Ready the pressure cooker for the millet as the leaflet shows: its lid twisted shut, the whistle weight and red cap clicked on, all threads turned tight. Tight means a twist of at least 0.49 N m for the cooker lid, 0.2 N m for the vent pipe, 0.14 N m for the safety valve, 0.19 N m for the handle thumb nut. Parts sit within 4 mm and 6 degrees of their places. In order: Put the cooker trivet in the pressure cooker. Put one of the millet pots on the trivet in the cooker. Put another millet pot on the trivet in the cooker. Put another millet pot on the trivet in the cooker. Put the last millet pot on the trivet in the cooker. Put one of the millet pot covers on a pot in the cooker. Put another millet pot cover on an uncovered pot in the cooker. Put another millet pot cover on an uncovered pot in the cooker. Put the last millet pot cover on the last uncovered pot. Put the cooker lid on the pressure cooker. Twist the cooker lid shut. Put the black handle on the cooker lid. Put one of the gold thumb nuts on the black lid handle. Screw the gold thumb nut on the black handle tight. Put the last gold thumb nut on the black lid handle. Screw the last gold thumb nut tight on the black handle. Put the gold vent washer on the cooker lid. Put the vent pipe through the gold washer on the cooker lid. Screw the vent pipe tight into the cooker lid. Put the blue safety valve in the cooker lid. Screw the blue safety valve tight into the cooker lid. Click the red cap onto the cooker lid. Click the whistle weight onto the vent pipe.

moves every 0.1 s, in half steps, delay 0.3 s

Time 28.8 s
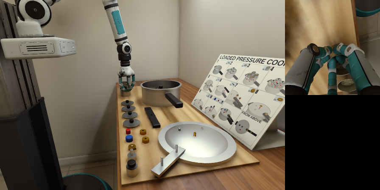C517 R472568503500600500454500589012t500487647i514495647m508512647r491512647l487496647e443410482

Rt500506499
Rt500504497i494502497m497495497r503495497l507502496
R498494496i492502497m496494497r504493497l509502496
R498472496t500503497m496494497
R499446498
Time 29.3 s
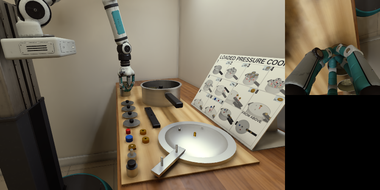C517 R472568503500600500454500589008t500492648i513496647m507511647r492512647l488497648e443410482

R505426496500504500500
R514414491500506500500
R529404486500512500500
R545400483500518500500
R570418475500526500500t500503498
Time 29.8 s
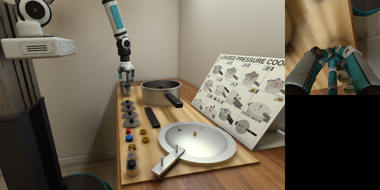C517 R473557503500600500455500589006t500491647i511496647m507510647r493510647l490497648e436400476

R590444466500532500500
R604472461501538502500
R608492462500540500500i495503497l507503497
R610500461500542500500
R609500459500542500500l507503496
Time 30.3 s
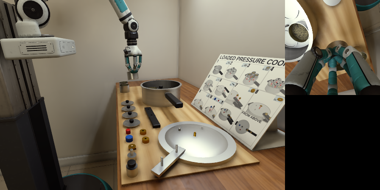C517 R490537497500600500476500597007t500490647i511496647m507510647r493510647l490497648e436395466

R606498458501540497500
R601500461501538497500l506503496
R582498467499532498500
R558498477499522498500t500503498
R530498488499512498500
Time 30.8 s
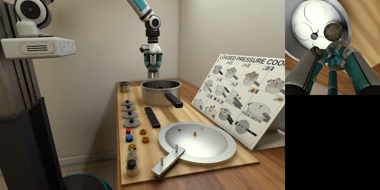C517 R520537487500600500514500599007t500490647i511496647m507510647r493510647l490497648e450406461

R509498496
hold
R499496498502500499500
hold
hold
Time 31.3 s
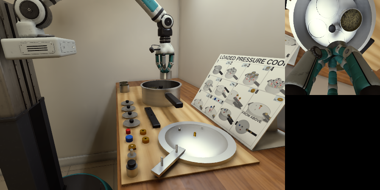C517 R531537483500600499528501596007t500490646i511496647m507510647r493511647l490497648e454411460

hold
R497518499l506503497
R498542501
R500564500
R500570500i496503497l505504496
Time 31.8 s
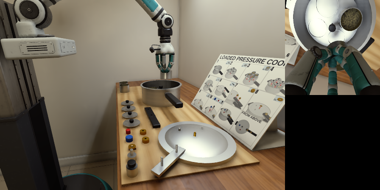C517 R531537483500600500528500596007t500490646i511496647m507510647r493510647l490497648e455411460

R499562498
R497548499t500502498
R498538496
R498532496
R499516498
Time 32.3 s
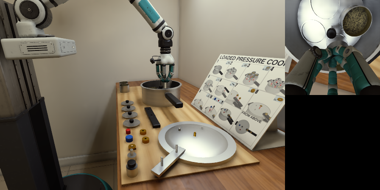C517 R531554483500600500528500596007t500491646i511496647m507510647r493511647l489497647e461421462

R497504499
hold
hold
R499498498498500501500
R499502498494500501500
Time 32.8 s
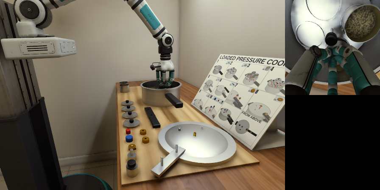C517 R531560484500600500528500596007t500490646i511496647m507510647r493511647l489497647e462425463

R497504499488500503500
R497506499487500504500
R498508496485500505500
R499508494484500503500
R497508493484500503500
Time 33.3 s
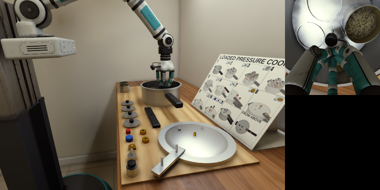C517 R531561483498600494528506596006t500490646i511496647m507509647r493510647l489497647e463427465

R497506493485500505500
R497506495487500504500
R497504495490500503500r503495497
hold
R498498496498500501500l505504497
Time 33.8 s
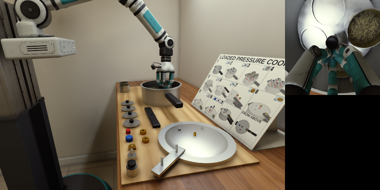C517 R531563482494598480528521594006t500490646i511496647m507509647r493510647l489497647e464433469

hold
hold
R497498499
hold
R497498499
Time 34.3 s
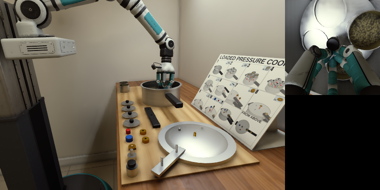C517 R531564482493597476527525593006t500490646i511496647m507509647r494510647l489497647e464434469

R497498499
hold
R497498499
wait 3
Rt500500499i498503498m498497497r502497498l502503498
Rt500495500i503501500m501501499r499500499l497501499
Rt500493500i506500500m502503499r497503499l493500499
Rt500493501m502503500r497503500l493500500
Rm502503500r497503500l495499500
R499496498t500499500i501500500
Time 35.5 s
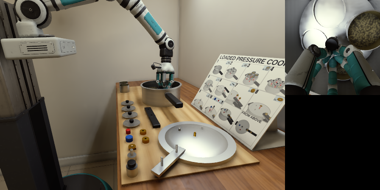C517 R530564482493597476527525593011t500486646i514496647m508511647r493511646l487497646e464434469

R498484501m501501500r499500500l500499500
R498468501502500499500t500501500l501499500
R498454501505500497500i499499500r500499500
R497444499510500497500
R496432497517500494500l501500500
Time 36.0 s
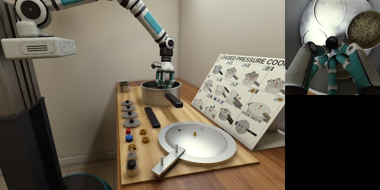C517 R531561482493597477527524593018t500483646i517496647m509513647r490513646l482496647e463432469

R491428500522502494500t500498500i502499500m502502500r499502500l499499500
R461446516519512493500t500494500i505498500m504505500r497505500l495498500
R429472541513522496500r496506500
R402496560507528497500i504498500l496498500
R392508565503534496500
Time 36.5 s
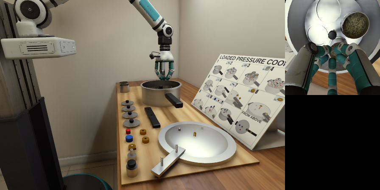C517 R528546484498600491532509594021t500481646i518494646m511515646r489514646l482495646e456416464

R384514569504536498500
R384514569504536498500i501500500
R385516566504536498500
R386518568504536498500
R384520569504534500500
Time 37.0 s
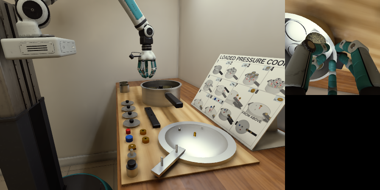C517 R499547502500600495559504581030t500477646i522493646m513518647r486519646l478493646e444405473

R386520568504534500500
R390522566504534500500
R396520561504534500500
R416516547504526500500
R442510532503518501500
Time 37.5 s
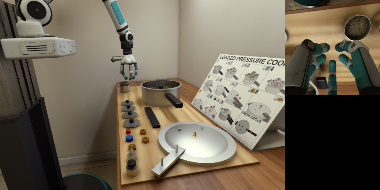C517 R469553521500600498581501558030t500477646i522493646m513518647r486519646l478493646e432403485

R470504516
R489500505502504499500
hold
hold
hold
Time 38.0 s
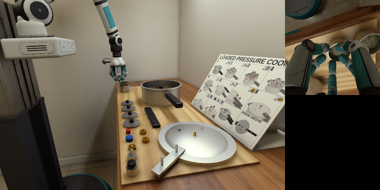C517 R456556529500600500589500546030t500477646i522493646m513518647r486519646l478493646e426403491

hold
hold
hold
R501498497
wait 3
R496516497
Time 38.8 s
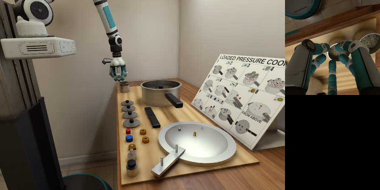C517 R456556529501600500589499546030t500477646i522493646m513518647r486519646l478493646e426403491

R496536497
R498546496
R498542496
R498532496
R497522499500500500500t500501500i499500500m499499500r501499500l501501500
R499512498t500504500i496501500m497496500r503497500l504502500
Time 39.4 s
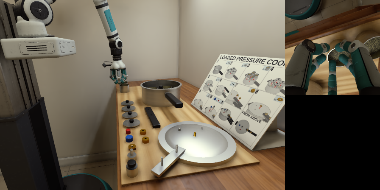C517 R456564529501600500589500546030t500477646i522493646m513518647r486519646l478493646e429409495

hold
Rt500504500i495502500m497496500r503496500l505501500
Rt500504500i495502500m497496500r503496500l505501500
Rt500504500i495502500m497496500r502496500l505501500
Rt500504500i495502500m497496500r503496500l505502500
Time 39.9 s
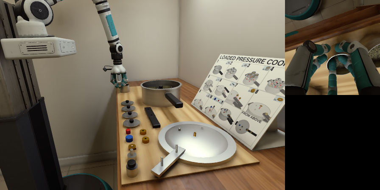C517 R456568529500600500589500546023t500481646i519494647m511515647r488517646l481494647e431412497

Rt500504500i495502500m497495500r503496500l505502500
Rt500504500i494502500m497495500r503496500l505502500
Rt500505501i494502500m496495500r503496500l506502500
Rt500505500i499500499m496495500r503495499l501500499
Rt500506499m499499498r501499499
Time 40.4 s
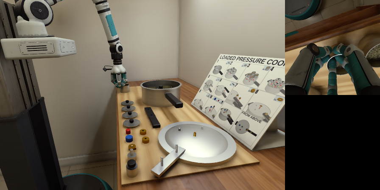C517 R456568529500600500589500546010t500487647i512496648m507510648r492511647l488496647e431412497

Rt500507499i500500498
Rt500505497i492503496m495492495r504495496l508503496
Ri491503497r505494497l509503497
R497484499
R497460499m495492496
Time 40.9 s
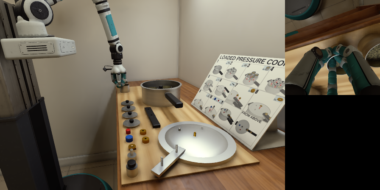C517 R456568529500600500589500546006t500491648i512496647m506509647r493510647l488497647e431412497

R498438496i492503496
R498424496
R500420496r504494496
R505422493500502500500
R525432479500508500500
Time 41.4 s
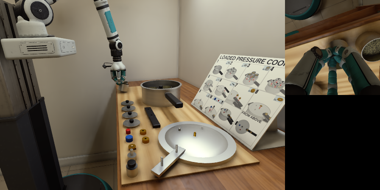C517 R456559529500600500589500546005t500490647i511496648m506508649r493510648l489496648e427404491

R552448455500516500500
R574462438500522500500
R587468427500526500500
R591472425500526500500
R590476424500528500500
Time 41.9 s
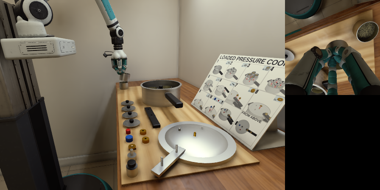C517 R464542523500600500592500538005t500490647i511496648m506508649r493509648l489496648e425395479

R590482424499528498500
R590490424499528498500i493504496l507503496
R590494424499526498500r503494496
R591498421500526500500
R592498423499528498500
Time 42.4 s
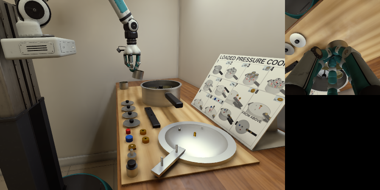C517 R488537503500600500599500514005t500490647i511496648m506508649r493509648l489496648e435395468

R592500423499528498500
R590500424499528498500
R588500425499526498500
R577498434499524498500
R559498447499518498500t500503498
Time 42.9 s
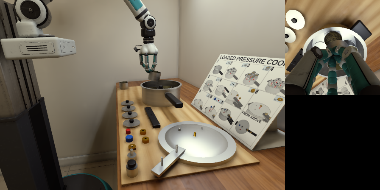C517 R513537483500600500599500489005t500490647i511496648m506508649r493510647l489496648e447402459

R535498468499512498500i494504496
R515498484m496492495
R503496496
R499496498500500500500l506504496
hold
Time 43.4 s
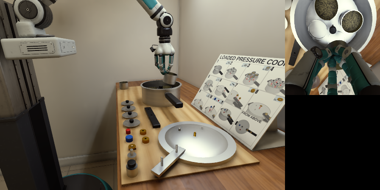C517 R529537470500600500596500472005t500490647i511496648m506508649r493509647l489496648e454408454

hold
hold
R504516498t500503498
R509538496
R506560495
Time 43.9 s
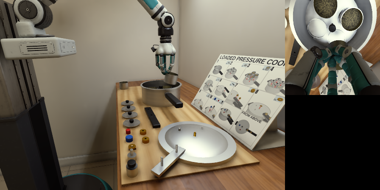C517 R530537470500600500596500472005t500490647i511496648m506508648r493509647l489496648e454408454

R503568496
R497562499
R497550499
R501538497m496493496r503495497
R498532496
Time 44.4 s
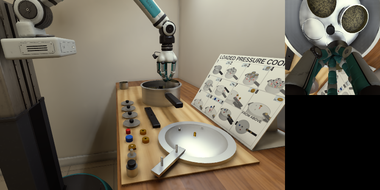C517 R531551469499600500596501472005t500490646i511495648m506508648r493509647l489496648e460418455

R498518496
Ri494505497
hold
hold
R501500497501500502500t500503498
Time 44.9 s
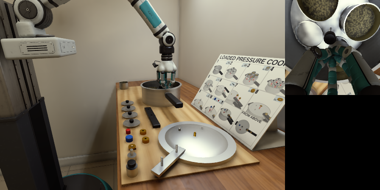C517 R531560469500600500596500472004t500490646i511495648m506507648r493509647l489496648e463422455

R501504497503500505500i495505496
R498506496503500510500
R498508496504500513500
R496508497505500515500
R493510499506500517500i495505497
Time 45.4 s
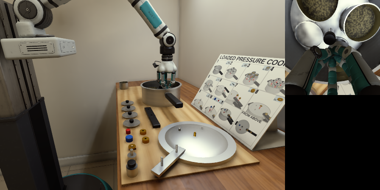C517 R531560470497600501596503472005t500490646i511495648m506507648r493509647l489496648e464424455

R491510500506500517500
R491510500505500515500
R494508501503500512500r502495497
R494506501503500510500m497493496
R496504500
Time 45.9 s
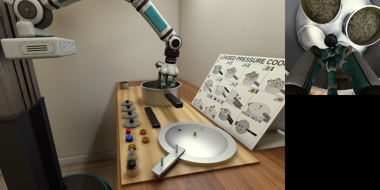C517 R530563470482598505594518473004t500490646i512495648m506507648r493509647l489496648e468432453

hold
hold
R501496497499500494500m498493496r502495497
R503490496496500487500
R505490496497500488500
